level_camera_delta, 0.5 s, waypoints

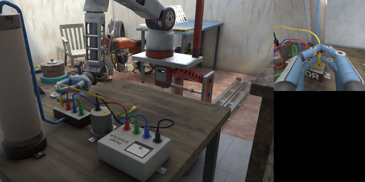R -262 315 749, -31 1 -95, -95 -3 31, 0, tips 19 -2 146, 18 7 148, -18 10 145, -18 -11 145. Camera 395, 0 38 93, 100 1 0

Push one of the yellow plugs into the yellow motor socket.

R501525501500500500500t500507497i500488495m500495498r500506498
